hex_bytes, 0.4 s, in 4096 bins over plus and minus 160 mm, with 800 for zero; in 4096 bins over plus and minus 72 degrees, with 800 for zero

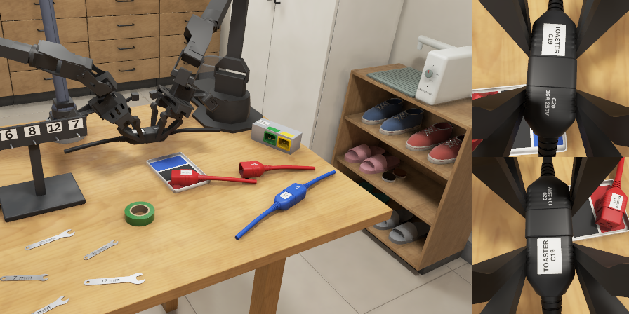R -190 529 983, 49 85 21, 46 -5 -88, 35. L -146 531 1005, -37 89 -26, -45 7 89, 37. Camera 619, 4 50 87, 100 -8 0

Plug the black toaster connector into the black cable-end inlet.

80F7FD7FF8038088071757FA8037FF7FD7FD80197A
